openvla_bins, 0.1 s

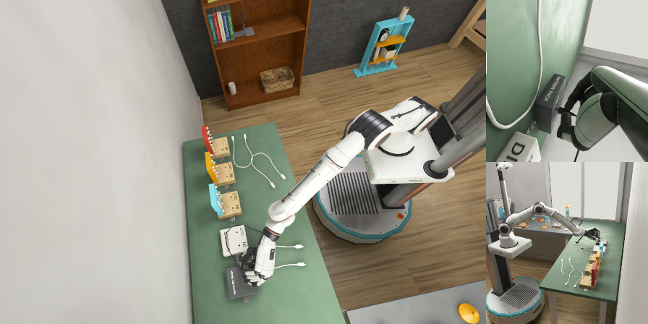R -8 436 887, -78 50 37, 27 81 -53, 0, tips 25 51 154, 26 79 156, 9 64 89, -15 62 79, -32 59 72. Base. Camera 1818, -12 -50 -86

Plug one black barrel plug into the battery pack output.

128 128 129 128 128 128 0 129 129 127 129 127 127 128 128 128 128 128 128 128 128 128 128 128 128
